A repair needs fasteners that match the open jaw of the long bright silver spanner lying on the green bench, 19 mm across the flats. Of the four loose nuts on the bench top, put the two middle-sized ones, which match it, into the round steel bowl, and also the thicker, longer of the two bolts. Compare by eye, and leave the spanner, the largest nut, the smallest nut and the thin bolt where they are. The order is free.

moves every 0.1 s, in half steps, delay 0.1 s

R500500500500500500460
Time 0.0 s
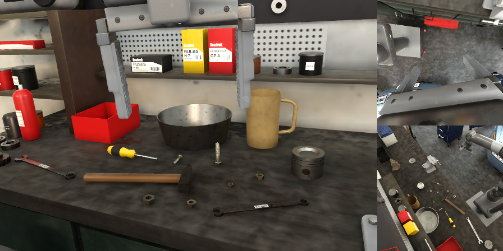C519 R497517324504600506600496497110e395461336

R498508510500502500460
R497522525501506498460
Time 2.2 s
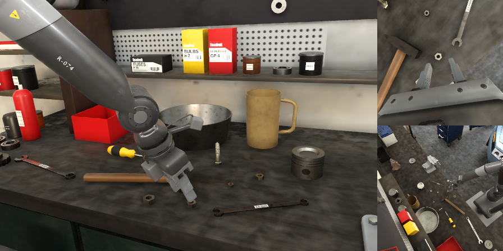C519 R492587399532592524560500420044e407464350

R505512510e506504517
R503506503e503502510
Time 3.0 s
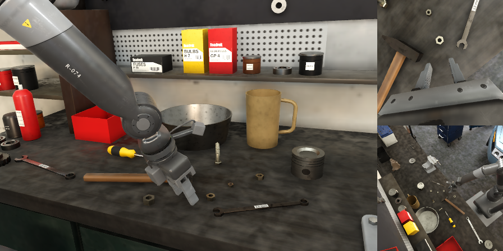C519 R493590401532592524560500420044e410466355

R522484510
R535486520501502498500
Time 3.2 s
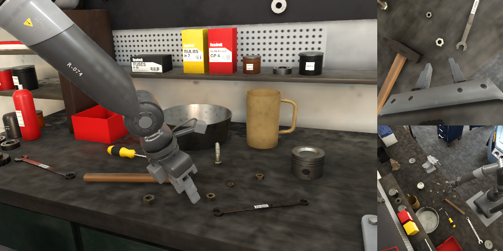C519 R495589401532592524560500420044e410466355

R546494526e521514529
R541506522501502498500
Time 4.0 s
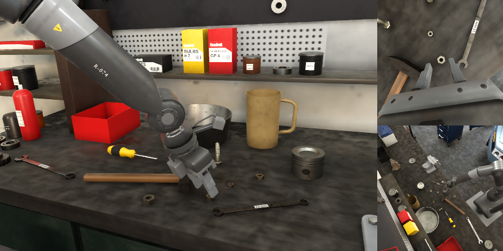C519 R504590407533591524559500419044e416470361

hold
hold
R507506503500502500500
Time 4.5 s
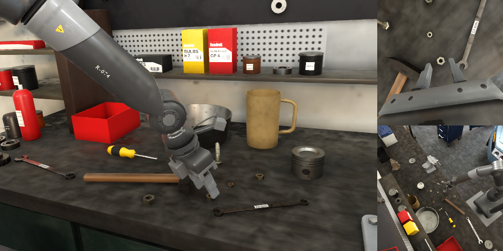C519 R505591407534591524558500419044e417470361

R511520506500502500460e512512519
R506514507500500500460e510508514
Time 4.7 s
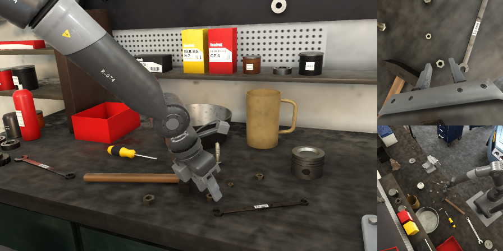C519 R507593408534591524558500419044e419471363

R506510502500500500460
hold
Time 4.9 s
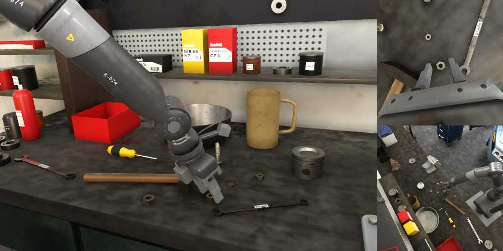C519 R507594408534591524558500419044e420472364

R500502500501500498460
hold
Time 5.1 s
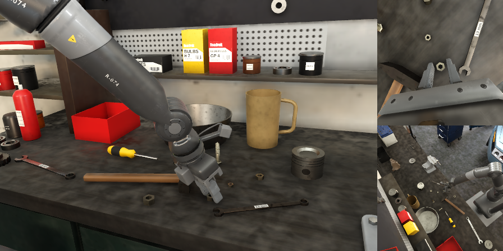C519 R508595408534591524558500418028e420473365

R500500500500500500500
hold
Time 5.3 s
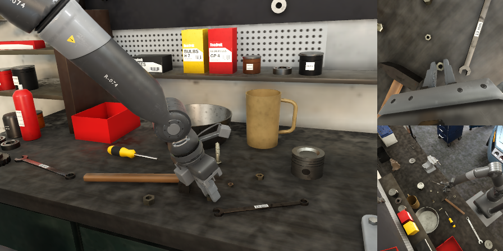C519 R508595408534591524558500418018e420473365

hold
hold
R497480507
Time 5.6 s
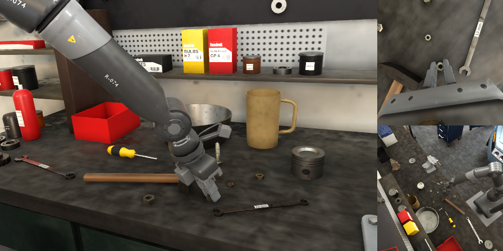C519 R508595408534591524558500418018e420473365

R495458519
R491434540
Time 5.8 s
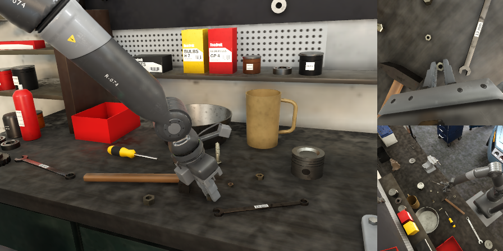C519 R507592409534591524558500418018e418472365

R487422557500498500500e451484522
R483418573500494500500
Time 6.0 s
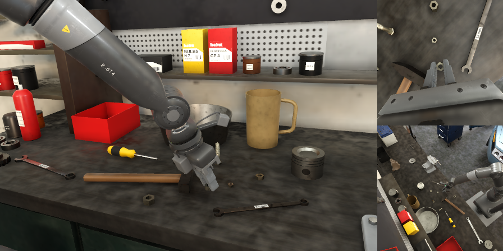C519 R507587413534591524558500419018e416471366

R481426583500492500500
R481436589501492498500e469498531
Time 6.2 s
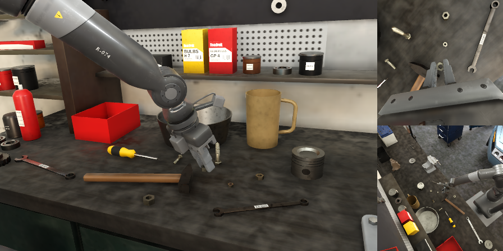C519 R505577422533591525560500420018e409469369

R478444597503490499500e474502535
R476454602503490499500e481508540
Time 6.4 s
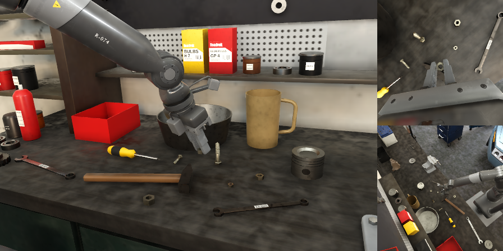C519 R503572429533591526562500421018e407469371

R478460603503490499500e486512544
R477470607503488499500e487518553
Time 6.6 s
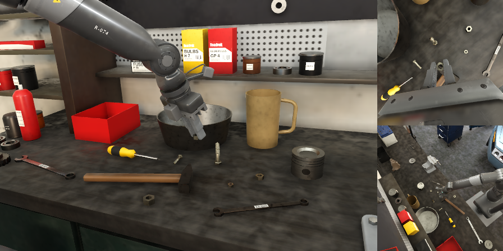C519 R501566440532590528565500424018e405470375

R480480608503488499500e491524558
R482492611501488498500e495530564
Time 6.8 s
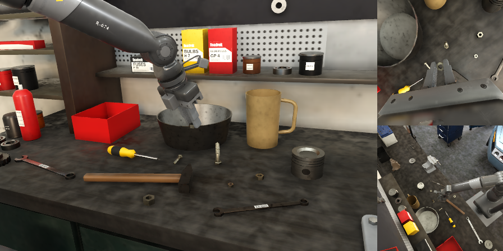C519 R498563454531590530569501427018e403473384

R482502611501488498500e498536568
R484516611503488497500e503540565
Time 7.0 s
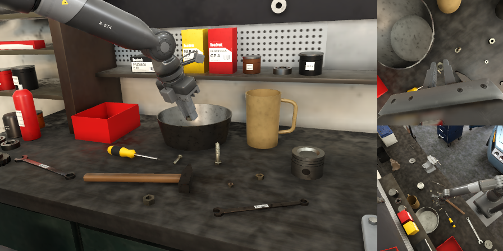C519 R496562466530590531572500430018e403477391

R488528606503490497500e506548569
R491542603503490499500e507556571
